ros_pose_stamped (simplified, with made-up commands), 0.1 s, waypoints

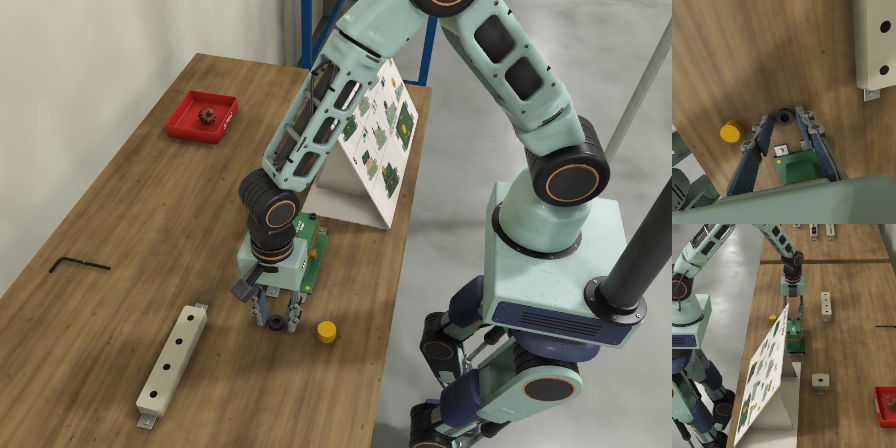R 439 194 24, 0 1 -100, 100 0 0, 42. Base. Camera 254 703 822, 12 -68 -72, -98 -21 3
pose: {position: {x: 0.4394, y: 0.1937, z: 0.0244}, orientation: {x: -0.708, y: -0.706, z: -0.004, w: 0.002}}
gripper: {position: 0.0417}
base: {forward: 0.0000, left: 0.0000, turn_left: 0.000}

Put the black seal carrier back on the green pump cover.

pose: {position: {x: 0.4394, y: 0.1942, z: 0.0249}, orientation: {x: -0.706, y: -0.708, z: -0.003, w: -0.002}}
gripper: {position: 0.0017}
base: {forward: 0.0004, left: 0.0004, turn_left: 0.000}
